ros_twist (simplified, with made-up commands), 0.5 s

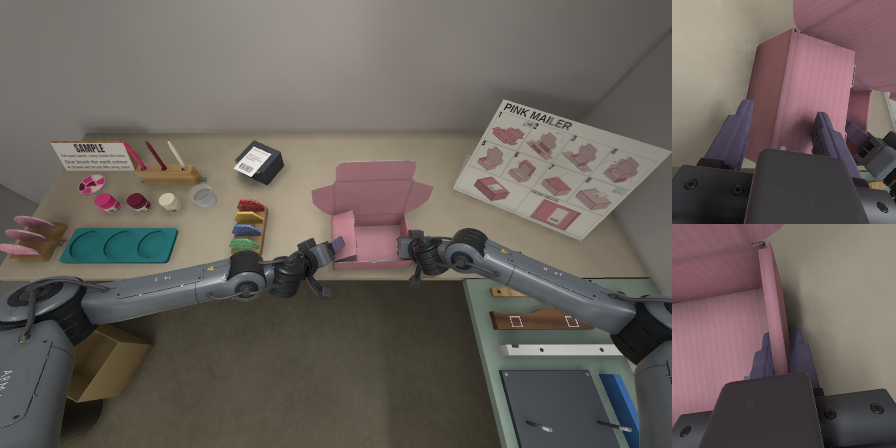R 553 -216 28, 56 3 -83, 6 -100 1, 13. L 509 16 90, 62 -44 -65, 6 -80 59, 60. Base. Head 0 62. Camera 225 0 752, 47 0 -88, 0 -100 0

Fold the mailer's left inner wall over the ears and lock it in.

right_twist: {linear: {x: 0.000, y: 0.000, z: 0.000}, angular: {x: 0.00, y: 0.00, z: 0.00}}
right_gripper: {position: 0.007}
left_twist: {linear: {x: 0.045, y: -0.032, z: -0.077}, angular: {x: 0.64, y: 0.07, z: -0.01}}
left_gripper: {position: 0.030}
cmd_vel: {linear: {x: 0.000, y: 0.000}, angular: {z: 0.000}}
head: {pan: 0.00, tilt: 0.00}
